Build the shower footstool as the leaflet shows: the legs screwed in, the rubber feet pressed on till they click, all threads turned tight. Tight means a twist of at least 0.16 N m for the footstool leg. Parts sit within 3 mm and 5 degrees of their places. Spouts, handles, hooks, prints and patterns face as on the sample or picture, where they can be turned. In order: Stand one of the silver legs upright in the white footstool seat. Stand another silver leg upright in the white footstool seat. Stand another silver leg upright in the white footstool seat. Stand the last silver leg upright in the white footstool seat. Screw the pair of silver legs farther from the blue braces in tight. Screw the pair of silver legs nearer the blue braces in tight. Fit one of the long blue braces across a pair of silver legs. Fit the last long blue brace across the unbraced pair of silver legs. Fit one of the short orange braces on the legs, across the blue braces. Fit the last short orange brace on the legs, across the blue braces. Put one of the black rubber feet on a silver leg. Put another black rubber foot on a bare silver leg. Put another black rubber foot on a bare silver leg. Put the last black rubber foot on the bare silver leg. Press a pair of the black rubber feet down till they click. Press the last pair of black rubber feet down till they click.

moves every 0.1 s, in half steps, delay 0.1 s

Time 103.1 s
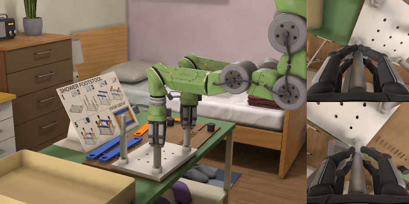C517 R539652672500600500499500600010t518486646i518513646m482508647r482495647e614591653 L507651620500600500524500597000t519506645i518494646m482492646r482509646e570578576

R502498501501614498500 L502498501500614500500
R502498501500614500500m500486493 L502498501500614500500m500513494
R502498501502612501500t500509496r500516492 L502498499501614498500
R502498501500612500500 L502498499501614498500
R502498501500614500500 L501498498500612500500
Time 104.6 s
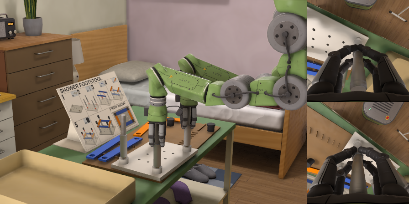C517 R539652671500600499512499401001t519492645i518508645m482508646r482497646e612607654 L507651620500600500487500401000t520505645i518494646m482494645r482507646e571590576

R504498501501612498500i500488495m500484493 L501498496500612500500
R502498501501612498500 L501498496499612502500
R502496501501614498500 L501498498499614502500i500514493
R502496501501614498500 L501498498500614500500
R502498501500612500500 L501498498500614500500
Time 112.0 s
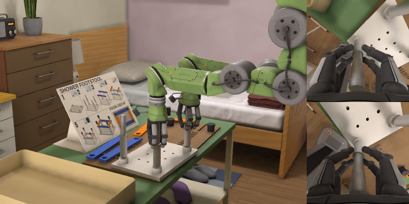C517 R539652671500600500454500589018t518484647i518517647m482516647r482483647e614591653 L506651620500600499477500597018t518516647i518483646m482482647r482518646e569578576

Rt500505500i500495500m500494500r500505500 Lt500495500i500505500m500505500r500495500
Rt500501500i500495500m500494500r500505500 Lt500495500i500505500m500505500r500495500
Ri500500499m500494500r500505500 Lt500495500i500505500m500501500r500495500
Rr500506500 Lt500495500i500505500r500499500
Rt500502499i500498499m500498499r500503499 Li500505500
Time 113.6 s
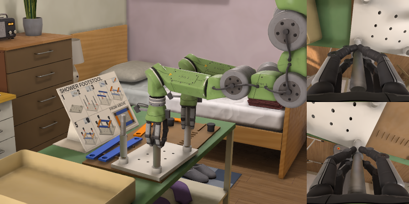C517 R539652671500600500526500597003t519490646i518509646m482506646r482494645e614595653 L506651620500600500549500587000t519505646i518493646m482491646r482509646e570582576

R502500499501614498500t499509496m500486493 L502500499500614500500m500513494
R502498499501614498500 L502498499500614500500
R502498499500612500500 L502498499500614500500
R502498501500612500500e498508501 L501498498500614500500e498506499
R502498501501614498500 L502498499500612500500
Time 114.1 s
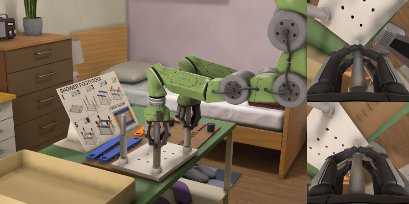C517 R539652671500600499596500526000t519492645i518507645m482506646r482494645e614600653 L506651620500600500600500501000t519505646i518493646m482492645r482508646e570586576

R502498501502614499500 L502498499500612500500
R502498501502614499500 L501498498500614500500
R502498501500614500500 L501498498500614500500
R501498502500614500500 L501498498499614502500
R503498503501612498500 L501498498499614502500
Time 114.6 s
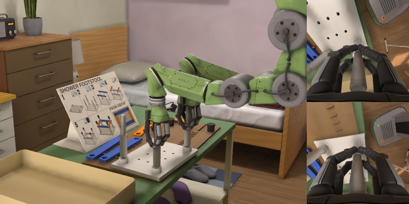C517 R539652671500600499571500429000t519492645i518507645m482506646r482494645e613603653 L507651620501600501551500414000t519505646i518493646m482493645r482508646e570589576

R503498503501612498500 L501498498498614499500
R504498501502614499500 L501498498498614499500
R504498501502614499500 L501498498500612500500
R504498501501614498500 L501498498500612500500
R504498501500614500500 L501498498499614502500
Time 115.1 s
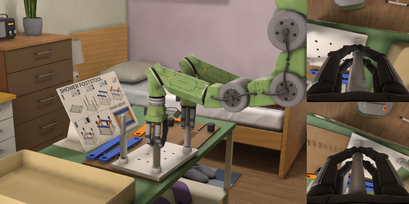C517 R539652671500600500475500403000t519492645i518507646m482506646r482494645e612608653 L507651620501600500452500413000t519505645i518493646m482493645r482507646e570592576

R504498501500614500500e496508501 L501498498499614502500
R504498501501614498500 L501498498500614500500
R504498501501612498500 L501496498500612500500
R502498501500612500500 L501498498500612500500
R502496501500614500500 L501498498500614500500
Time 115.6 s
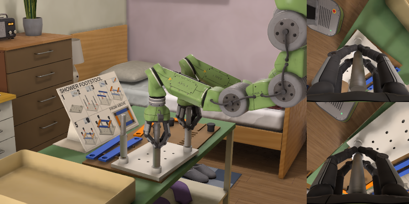C517 R539652671500600500404500473000t519493645i518507646m482506646r482494645e611611654 L506651620500600500400500498000t519505645i518493646m482493645r482507646e570596576

R502496501500614500500 L501496498502614501500
R502498501500614500500 L501496498502614501500
R502498501500610500500 L501498498500612500500
R502498501500588500500 L502498499500590500500
R502500501500560500500 L502500499500558500500
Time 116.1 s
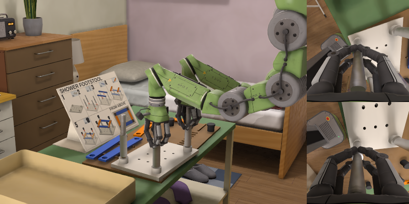C517 R539652671500600500421500562000t519492645i518507646m482506646r482494645e610615654 L506651620500600500439500580000t519505645i518493646m482493645r482508646e569600576

R502500499498530499500 L502500499500530500500
R502500499500510500500
hold
R502500499500500500500
Rm500485493 Lt499492496
R502502501t499504498i500493496m500491495r500507496 L502502499t499496498i500508496m500507497r500492496
R502504501t499494500i500505500m500504499r500495500 L502506499t499508500i500496499m500495500r500504499
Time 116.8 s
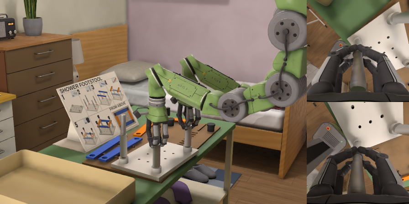C517 R539653671500600500442500581000t519492645i518507645m482506646r482494645e610616654 L506651620500600500464500593000t519505645i518493646m482493645r482508646e569600576

R502506499t499486501i500515501m500516500r500484501 Lt499517501i500485501m500486501r500514501
R502504499500498500500t499485501i500517502m500518501r500482502 Lt499519501i500483501m500483501r500516501
R501498498500486500500t500486501i500516501m500517501r500481502 L500498500500488500500t499517502i500483502m500485502r500516502
R500490500500470500500t500495501i500507501m500508501r500492501 L500490500500470500500t500506501i500493501m500493501r500508501
R502492499500440500500t500499500i500502500m500502500r500498500 L502492499500440500500t500501500i500498500r500502500
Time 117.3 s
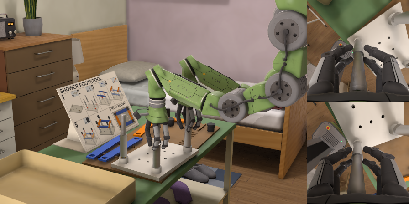C517 R539653671500600500439500579029t518477646i518522647m482522646r482478647e610616654 L506652620500600500460500592030t518523646i518478646m482478646r482522646e569601576

R502494499499412502500i500499500 L504496499500410500500t500498500r500499500
R502498499499396502500t500501500 L502498499499396502500m500501500
R502498499500392500500r500501500 L502498499499392502500
R502498499500392500500 L502498499500392500500
R501498498499392502500 L502498499502392501500
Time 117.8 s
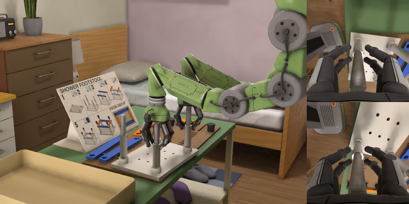C517 R539652671500600500403500523032t518476647i518524647m482524646r482476647e611613654 L506651620500600499411500546032t518524647i518476646m482476647r482524647e569597576

R500498500499392502500 L500498500500392500500
R502500499500392500500 L502500499500392500500
R502498499500392500500 L502498499500392500500
R502498499499392502500 L502500499500392500500
R502498499499392502500 L501498498500392500500
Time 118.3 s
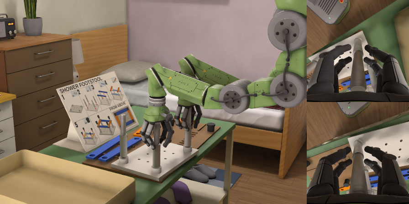C517 R539652671501600500428500430032t518476647i518524647m482524646r482476647e611610654 L507651620500600500413500450032t518524647i518476646m482477647r482524647e570593576

R502500499501392502500 L502498499500392500500
R502500499501392502500 L502498499500392500500
R502498501500392500500e504494499 L502500499500392500500e500492500
R502498501500392500500 L501498498500392500500
R500498500500392500500 L500498500500392500500
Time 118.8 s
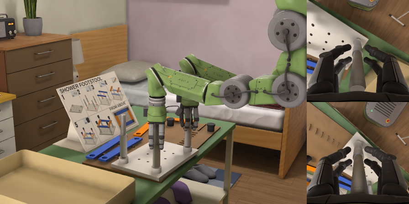C517 R540652671500600500530500404032t518476647i518524647m482524646r482476647e613607653 L507651620501600500505500400032t518524647i518476646m482477647r482524647e570589576

R501498498500392500500 L502498501499392502500
R502498499499392502500 L502500499499392502500
R502498499499392502500 L502498499500392500500
R502500499499392502500 L502498499500392500500
R502498499499392502500 L502498499500392500500
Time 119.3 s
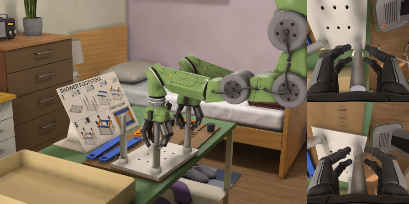C517 R539652671500600500596500473031t518476647i518524647m482524646r482476647e613603653 L506651620500600500586499450032t518524647i518476646m482477647r482524647e570585576

R502500499500392500500 L502500499502392501500
R501498498501392502500 L501498498499392502500
R502498499499392502500 L501500498499392502500e499498502
R502498499499392502500e500490500 L502498499500392500500e500506500
R502500499500392500500 L504500499500392500500
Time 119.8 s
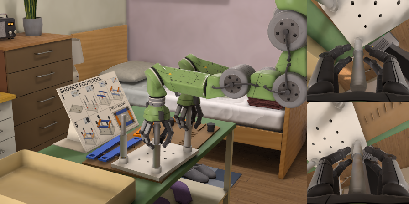C517 R539652671500600500581500559031t518476647i518524647m482524646r482476647e614599653 L506651620500600500593500536032t518524647i518476646m482477647r482524647e570582576

R502500499500392500500 L502498499500390500500e500504500
R500498500499392502500 L501498498500392500500
R502498499499392502500 L501500498500392500500
R502498499499394502500 L502498501499394502500
R502498499500428500500 L502498499499428502500
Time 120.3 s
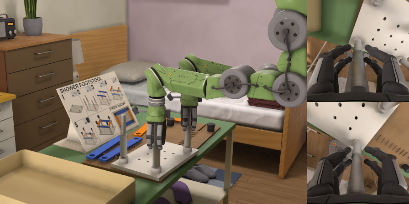C517 R539652671500600500485500599031t518476647i518524647m482524646r482476647e614596653 L506651620501600500510500600032t518524647i518476646m482477647r482524647e569581576

R502498501500470500500 L502498499500470500500
Re498488501 Le498490501
hold
hold
R502500499
